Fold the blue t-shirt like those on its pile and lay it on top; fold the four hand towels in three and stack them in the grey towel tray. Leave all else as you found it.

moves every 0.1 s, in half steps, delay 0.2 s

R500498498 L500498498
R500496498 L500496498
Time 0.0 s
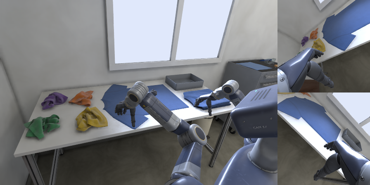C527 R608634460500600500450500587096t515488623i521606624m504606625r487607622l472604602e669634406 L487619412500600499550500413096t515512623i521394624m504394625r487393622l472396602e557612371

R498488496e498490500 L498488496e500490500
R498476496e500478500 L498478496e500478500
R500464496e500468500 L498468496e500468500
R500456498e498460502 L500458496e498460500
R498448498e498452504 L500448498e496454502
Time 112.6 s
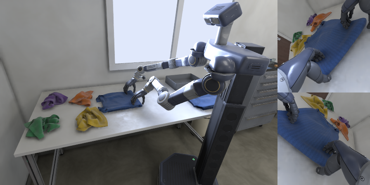C527 R485665575498600499413498451064t515507625i521586625m504586625r487587622l472589609e581593583 L503665527498600500600502502063t515492624i521414625m504414625r488413621l473411609e545613449

hold
Li499499500
Rt500503500i500495500m500496500r500497500l500497500 Lt500495500i500504500m500504500r500504500l500503500
Rt500504500i500494500m500495500r500496499 Li500505500m500505500r500505500
Rt500504500i500494500m500495500r500496499l500497500 Lt500495500i500505500m500505500r500505500l500504500
Rt500504499i500494500m500495500r500495500l500496500 Lt500496500i500505500m500505500r500505500l500504500
Rt500504499m500495500r500495500 Lt500496500i500505500m500505500r500505500l500504500
Rt500504500i500495500m500495500r500495500l500497500 Lt500496500i500505500m500505500r500505500l500504500
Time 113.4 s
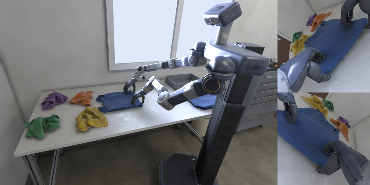C527 R484665575498600499413498451054t515512624i521580625m504581625r487582621l472584610e581593582 L503665527498600500600502502053t515487624i521419625m504419626r488419621l473416610e545613449

Rt499504500i500495500m500495500r500495500l500497500 Lt500496500i500505500m500505500r500505500l500504500
Rt499504500i500495500m500495500r500495500l500497500 Lt500496500i500505500m500505500r500505500l500504500
Rt500504500i500496500m500495500r500495500l500497500 Lt500496500i500505500m500506500r500505500l500503500
Rt500504500i500496500m500495500r500495500l500497500 Lt500496500i500505500m500506500r500505500l500504500
Rt500504500i500496500m500495500r500495500l500497500 Lt500496500i500506500m500506500r500505500l500504500
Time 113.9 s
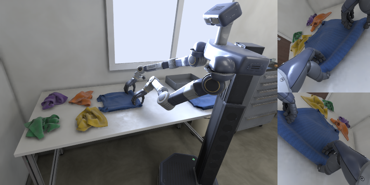C527 R484665575498600499413498451042t515517624i521574625m504574625r487574621l472578610e581593582 L503665527498600500600502502040t515481624i521427626m504426626r488427621l473423609e545613449

Rt500504500i500496500m500495500r500495500l500497500 Lt500496500i500506500m500506500r500505500l500504500
Rt500504500i500495500m500495500r500495500l500496500 Lt500496500i500506500m500506500r500505500l500504500
Rt500504500i500495500m500495500r500495500 Lt499495500i500506500m500506500r500505500l500504500
Rt500504500i500495500m500495500r500495500l500496500 Lt499495500i500507500m500507499r500505500l500505500
Rt500505500i500495500m500495500r500495500l500496500 Lt500495500i500507499m500507499r500505500l500505500
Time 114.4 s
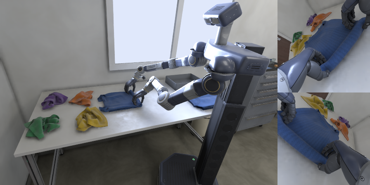C527 R484665575498600499413498451032t515522624i521569626m504568625r487567621l472573610e581593582 L503665527498600500600502502027t515476625i521435626m504434626r488435622l473429609e545613449

Rt500505500i500494500m500495500r500495500l500495500 Lt500494499i500508499m500506499r500505500l500505500
Rt500505500i500494500m500494500r500495500l500494500 Lt500494500i500507500m500505500r500505500l500506500
Rt499506500i500493500m500494500r500495500l501494500 Lt500494500i500506500m500505500r500505500l500506500
Rt499506499i500492499m500494499r500495500l501494500 Lt500494500i500508499m500506500r500505500l500506500
Rt499507499i499492499m500493499r500495500l500494500 Lt500492499i500510498m500507499r500505500l500506500
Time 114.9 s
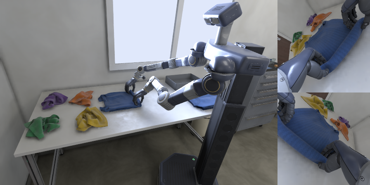C527 R484665575498600499413498451022t516526625i522563626m504562626r487559622l472565610e581593583 L503665527498600500600502502015t515471625i521442627m504441626r488442622l472438610e545613449

Rt500507499i499492499m500494499r500494500l500494500 Lt499493499m500507499r500506500l500506500
Rt500502500i500492500m500494500r500494500l500494499 Lt499496499i499508498m500507499r500506500l500506500
Ri500491499m500495500r500493499l500494499 Li499502499m500507499r500506499l500506500
Ri500497498m500494499r501493499l500494500 Lt500492498i499503499m500503498r500505499l501505499
Rm500494499 Lt501475493i499511496m501506496
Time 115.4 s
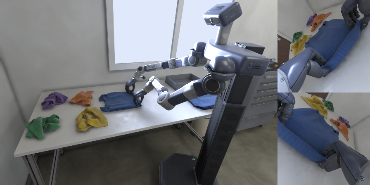C527 R484665575498600499413498451013t516526625i522555627m504554626r487551622l472555609e581593583 L503665527498600500600502502009t515472626i521448626m504447627r488450622l472448610e545613449

Rm500494500l500495500 L502502496t504460483i498520491m501510494
Rt499507499i499497500m500500499 Lt506453474i497526486m501514492
Rt501524493i499488496m500496497 L502502496500498500500t505454474
Rt503539484i498479491m501491494 Li497527486r502507496
Rt505546476i498475487m501487493 Lm501514492
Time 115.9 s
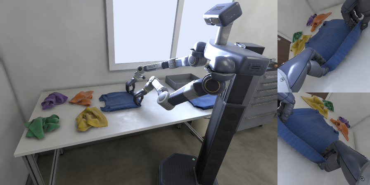C527 R485665575498600499413498451008t516529625i521554626m504551625r488548622l472549609e581593583 L503665527498600500600502503003t516466625i521448626m504448626r487450623l473451609e545613449

Lt506455474
Rr501493496 Lm500515493r501505497
Rt505544476i498474487m500486493 Lm498514493
hold
Rt505544476i498473487m501485493 Lt505454474i496528486m500514492r500504498
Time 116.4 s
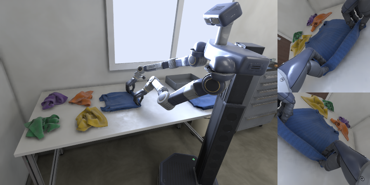C527 R485665575498600499413498451004t516533624i521553626m505551625r487547621l472548609e581593583 L503665527498600500600502503003t516466625i521448626m505449626r488452621l473451609e545613449

Rt505545476r502495498
Ri498473486 Lm502514492
Rt505546475i497472486m503485492 Li496527486r501505498
Rt506547475 Lt506453474
hold
